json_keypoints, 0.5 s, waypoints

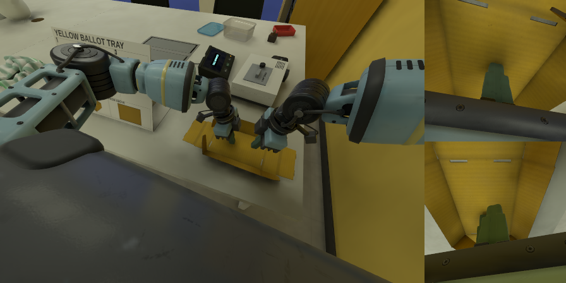R 475 -8 827, 0 24 -97, -97 -23 -6, 0. L 500 75 766, 1 -31 -95, 100 1 1, 0. Camera 197 28 1228, 49 21 -85, 40 -92 0
{"right": {"points": [474.9, -36.9, 943.7, 484.6, -5.7, 827.8, 465.1, -10.3, 826.7]}, "left": {"points": [498.7, 111.4, 880.3, 510.0, 74.7, 766.2, 490.0, 74.4, 766.1]}}

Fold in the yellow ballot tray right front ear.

{"right": {"points": [391.6, -105.9, 937.3, 399.1, -81.7, 819.5, 380.6, -89.3, 818.5]}, "left": {"points": [498.7, 111.2, 872.2, 509.5, 74.9, 757.9, 489.5, 74.6, 757.9]}}
